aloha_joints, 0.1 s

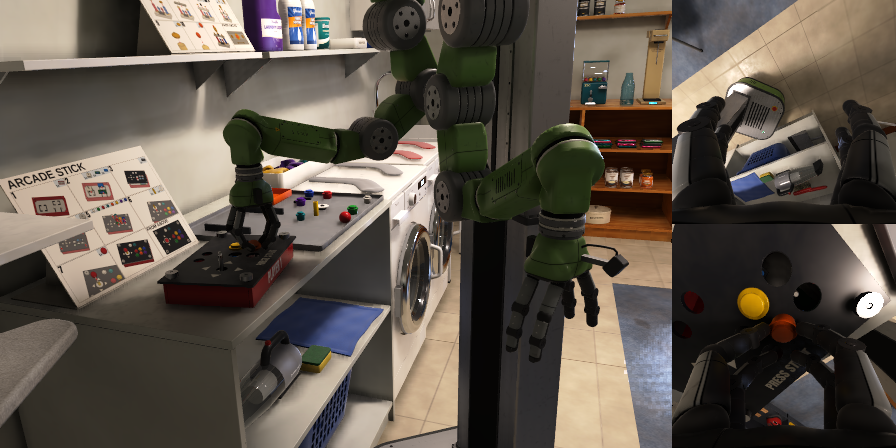R joints -9 -27 68 63 131 133 -53, 444 -143 73, 0 0 -100, -98 -22 0, 27, tips 18 -22 146, 18 21 146, -18 15 145, -18 -16 145. L joints 89 -27 26 119 105 165 -141, 85 439 75, 0 0 -100, 92 39 0, 126, tips 18 74 147, 18 -74 147, -18 -74 147, -18 74 147. Torso joints 806. Base. Camera 568 1068 477, -24 -93 -29, -96 27 -5
[1.551, -0.479, 0.461, 2.082, 1.829, 2.880, -2.468, 1.00, 0.018, 0.074, 0.147, 0.018, -0.074, 0.147, -0.018, -0.074, 0.147, -0.018, 0.074, 0.147, -0.150, -0.467, 1.194, 1.107, 2.288, 2.315, -0.925, 0.22, 0.018, -0.022, 0.146, 0.018, 0.021, 0.146, -0.018, 0.015, 0.145, -0.018, -0.016, 0.145, 0.806, 0.000, 0.000, 0.000]

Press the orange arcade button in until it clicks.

[1.549, -0.480, 0.463, 2.082, 1.827, 2.881, -2.467, 1.00, 0.018, 0.074, 0.147, 0.018, -0.074, 0.147, -0.018, -0.074, 0.147, -0.018, 0.074, 0.147, -0.149, -0.461, 1.171, 1.109, 2.305, 2.294, -0.911, 0.10, 0.018, -0.015, 0.144, 0.018, 0.010, 0.143, -0.018, 0.009, 0.144, -0.018, -0.010, 0.144, 0.805, 0.000, 0.000, 0.000]
